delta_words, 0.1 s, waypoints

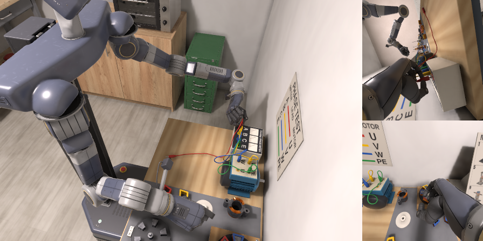R 71 733 304, 38 84 39, 83 -12 -54, 9, tips 17 30 106, 18 64 108, 6 44 74, -10 41 66, -21 39 60. L 290 818 719, 52 42 -75, 80 8 60, 1, tips 18 -35 106, 19 -57 108, 7 -45 62, -10 -43 55, -22 -42 51. Base. Camera 1743, 1 74 67, 100 -1 0

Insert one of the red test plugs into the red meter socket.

R right 0 tipleft 1 open 1t500500499i500500500m500500499r500500499l500500499 L right 0 open 1t501491495i501508495m500500500r500500500l500500500 B500500500
